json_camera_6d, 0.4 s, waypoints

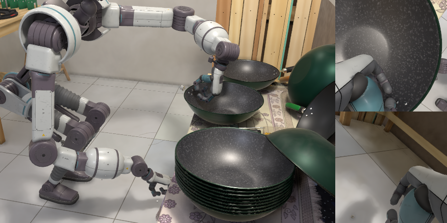R -28 436 1875, 2 88 47, 98 -11 15, 2, tips 24 42 133, 27 75 135, 9 54 93. L 139 -90 1723, -73 29 61, -42 -90 -7, 3, tips 24 -41 133, 27 -75 135, 9 -54 93. Base. Camera 1347, 2 -89 -46
{"right": {"position": [-0.028, 0.436, 1.875], "rotation": [-0.188, -0.456, 0.870, 0.982, -0.110, 0.155], "gripper": 0.002, "thumb": [0.024, 0.042, 0.133], "index": [0.027, 0.075, 0.135], "middle": [0.009, 0.054, 0.093]}, "left": {"position": [0.139, -0.090, 1.723], "rotation": [-0.532, 0.312, -0.787, -0.421, -0.904, -0.073], "gripper": 0.003, "thumb": [0.024, -0.041, 0.133], "index": [0.027, -0.075, 0.135], "middle": [0.009, -0.054, 0.093]}, "base": [0.000, 0.000, 0.000]}

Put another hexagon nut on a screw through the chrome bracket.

{"right": {"position": [-0.047, 0.464, 1.925], "rotation": [-0.290, -0.444, 0.848, 0.957, -0.155, 0.246], "gripper": 0.003, "thumb": [0.024, 0.042, 0.133], "index": [0.027, 0.075, 0.135], "middle": [0.009, 0.054, 0.093]}, "left": {"position": [0.139, -0.090, 1.723], "rotation": [-0.532, 0.312, -0.787, -0.421, -0.904, -0.073], "gripper": 0.003, "thumb": [0.024, -0.041, 0.133], "index": [0.026, -0.075, 0.135], "middle": [0.009, -0.054, 0.093]}, "base": [0.000, 0.000, 0.000]}
